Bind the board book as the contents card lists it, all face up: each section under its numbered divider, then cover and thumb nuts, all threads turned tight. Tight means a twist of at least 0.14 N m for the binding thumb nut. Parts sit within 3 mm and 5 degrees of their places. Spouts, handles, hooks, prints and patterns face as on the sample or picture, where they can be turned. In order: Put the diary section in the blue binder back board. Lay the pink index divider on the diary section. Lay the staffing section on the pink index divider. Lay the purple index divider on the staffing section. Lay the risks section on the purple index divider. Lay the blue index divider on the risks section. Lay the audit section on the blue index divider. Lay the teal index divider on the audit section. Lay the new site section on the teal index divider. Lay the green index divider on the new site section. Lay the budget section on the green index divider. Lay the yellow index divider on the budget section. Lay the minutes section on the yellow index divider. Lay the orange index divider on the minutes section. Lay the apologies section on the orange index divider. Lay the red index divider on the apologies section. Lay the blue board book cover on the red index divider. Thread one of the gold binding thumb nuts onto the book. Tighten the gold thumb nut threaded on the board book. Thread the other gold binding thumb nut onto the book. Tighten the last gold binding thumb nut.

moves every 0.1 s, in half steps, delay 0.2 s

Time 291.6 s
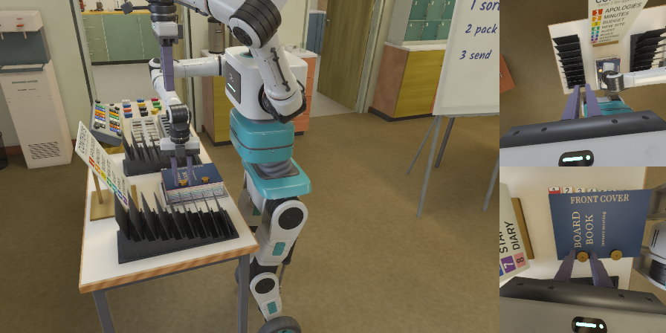C529 R443665516500600500599500515037e416580584 L444569485500600500466500594013e501518439

hold
hold
hold
R500500500500502500500
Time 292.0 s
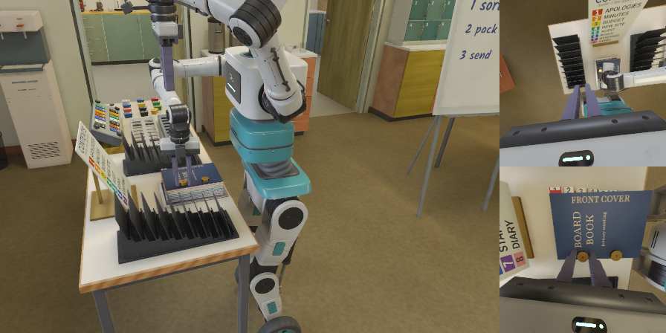C529 R442665516500600500599500516031e416580584 L444569485500600500466500594013e501518439

R500500500500536500500
R500500500500580500500
R500500500500602500500
R500500500500608500500e500504502
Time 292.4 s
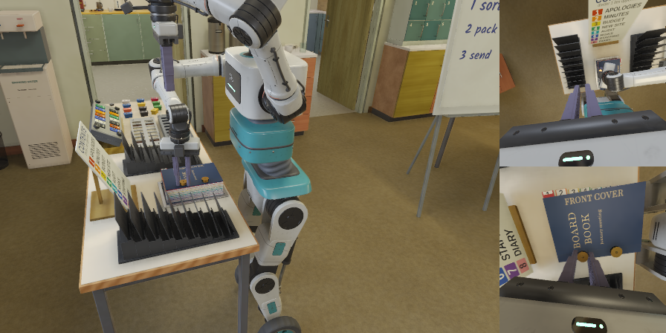C529 R442665516500600500600500496025e416581584 L444569485500600500466500594013e501518439

R500500500500608500500
R500500500500608500500
R500500500500608500500
R500500500500608500500
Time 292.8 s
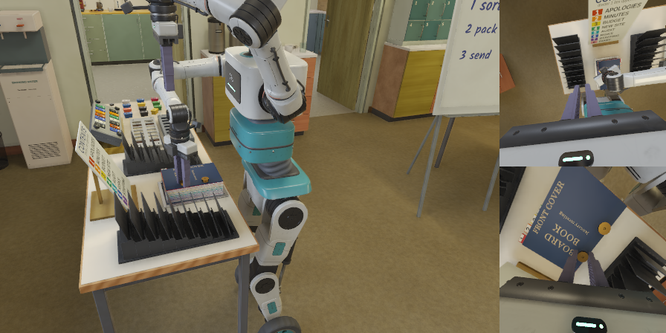C529 R442665516500600500565500424025e416582584 L444569485500600500466500594013e501518439

R500500500500608500500
R500500500500606500500
R500500500500606500500
R500500500500608500500
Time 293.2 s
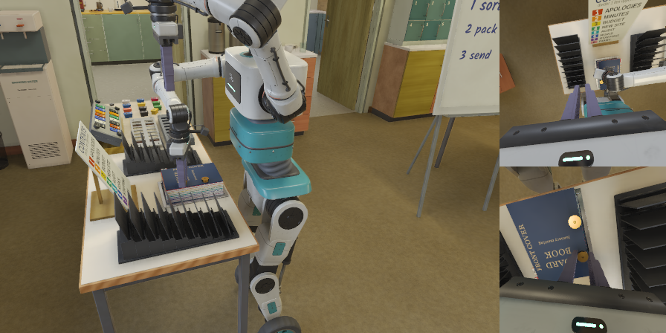C529 R442665516500600500488500401025e416585585 L444569485500600500466500594013e501518439

R500500500500608500500
R500500500500608500500e500504502
R500500500500608500500
R500500500500608500500
